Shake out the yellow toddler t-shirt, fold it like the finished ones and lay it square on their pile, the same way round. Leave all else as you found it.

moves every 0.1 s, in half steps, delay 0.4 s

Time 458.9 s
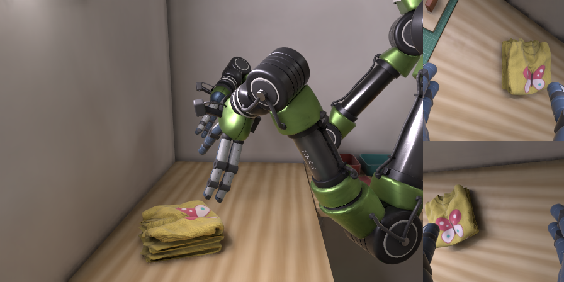C514 R491561529448582476499528596126t500426645i512573646m488573647e587571538 L497559422456587522486469594126t500574646i512427647m488427647e575584407

hold
hold
hold
hold
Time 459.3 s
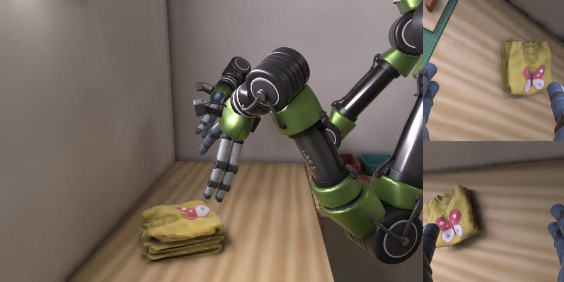C514 R491561529448582476499528596126t500426645i512573646m488573647e587571538 L497558422456587522486469594126t500574646i512427647m488427647e575584407

hold
hold
hold
hold
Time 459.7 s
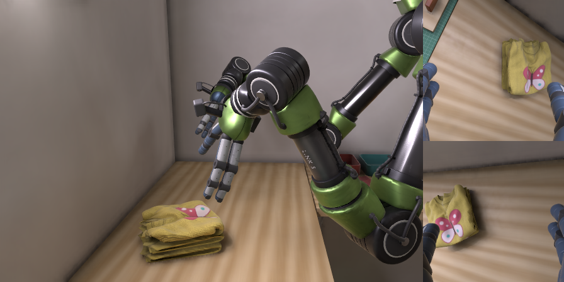C514 R491561529448582476499528596126t500426645i512573646m488573647e587571538 L497558422456587522486469594126t500574646i512427647m488427647e575584407

done
